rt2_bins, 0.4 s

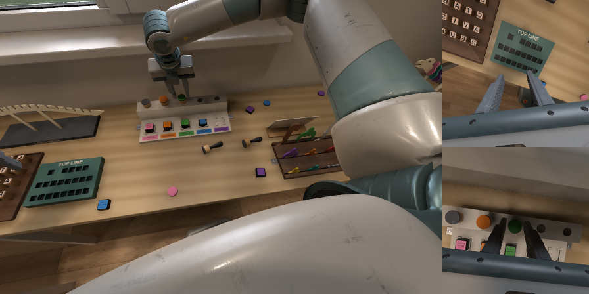R 654 -62 103, 29 -7 -95, -21 -98 1, 39. L 444 401 185, 0 -1 -100, 30 -95 1, 50. Base. Camera 119 -22 548, 49 -19 -85, -35 -94 0

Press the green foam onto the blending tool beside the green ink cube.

0 131 127 136 128 128 128 177 128 128 128 128 128 128 156 128 128 128
